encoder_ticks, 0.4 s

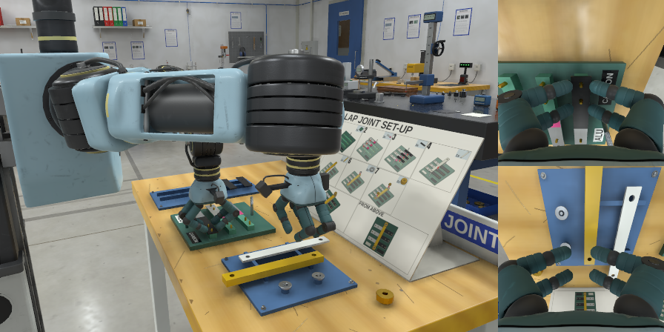R joints 99 63 -110 120 88 -78 -28, 406 -234 87, 0 0 -100, 9 100 0, 22, tips 19 -19 109, 19 19 109, -19 19 109, -19 -19 109. L joints 89 20 -111 117 -101 71 -86, 320 15 21, -1 0 -100, -100 9 1, 19, tips 19 18 109, 19 -18 109, -19 -17 109, -19 18 108. Torso joints 672. Base. Camera 6 -778 425, 45 85 -28, 88 -48 -2
3179,2760,794,3418,3044,1165,1734,22,19,-19,109,19,19,109,-19,19,109,-19,-19,109,3063,2271,780,3376,904,2853,1067,19,19,18,109,19,-18,109,-19,-17,109,-19,18,108,672,0,0,2048

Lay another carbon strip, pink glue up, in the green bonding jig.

3179,2760,794,3418,3044,1165,1735,22,19,-19,109,19,19,109,-19,19,109,-19,-19,109,3088,2300,798,3399,928,2874,1101,28,19,22,109,19,-22,109,-19,-22,109,-19,22,108,672,0,0,2048
